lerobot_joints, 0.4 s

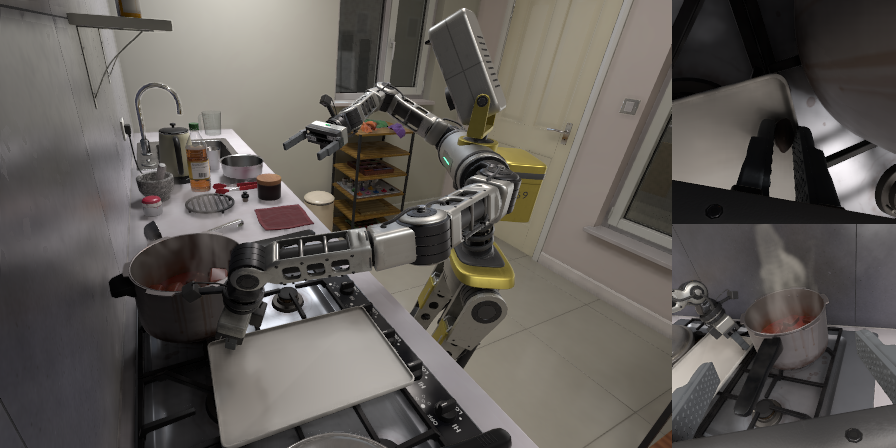R joints 116 31 -106 109 -133 18 67, 501 77 331, 53 80 -27, 84 -55 1, 110. L joints 89 55 -103 46 -66 67 -12, 568 484 62, 26 -19 -95, 0 -98 19, 16. Torso joints 458. Base. Camera 354 988 582, 5 -89 -45, -99 -8 6
{"right_j1.pos": 116.4, "right_j2.pos": 30.9, "right_j3.pos": -106.1, "right_j4.pos": 108.8, "right_j5.pos": -133.3, "right_j6.pos": 17.6, "right_j7.pos": 67.3, "right_grip.pos": 100, "left_j1.pos": 89.3, "left_j2.pos": 54.8, "left_j3.pos": -102.9, "left_j4.pos": 45.6, "left_j5.pos": -66.5, "left_j6.pos": 67.5, "left_j7.pos": -12.5, "left_grip.pos": 15, "t1.pos": 458.2, "forward.pos": 0.0, "left.pos": 0.0, "turn_left.pos": 0.0}

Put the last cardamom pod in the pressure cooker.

{"right_j1.pos": 116.3, "right_j2.pos": 30.9, "right_j3.pos": -106.0, "right_j4.pos": 108.8, "right_j5.pos": -133.3, "right_j6.pos": 17.6, "right_j7.pos": 67.3, "right_grip.pos": 100, "left_j1.pos": 90.1, "left_j2.pos": 55.1, "left_j3.pos": -102.9, "left_j4.pos": 46.0, "left_j5.pos": -66.8, "left_j6.pos": 68.1, "left_j7.pos": -12.2, "left_grip.pos": 14, "t1.pos": 458.3, "forward.pos": 0.0, "left.pos": 0.0, "turn_left.pos": 0.0}
